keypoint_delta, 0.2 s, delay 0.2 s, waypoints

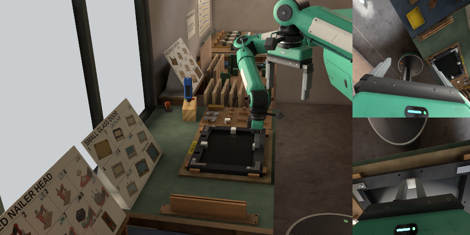R 308 778 1426, 0 100 0, -24 0 -97, 23. L 281 355 948, 1 100 0, -56 0 83, 110. Base. Camera 821, -2 41 91, 100 6 0

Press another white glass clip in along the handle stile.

R501503501493500476504499520 L500500500 B500500500
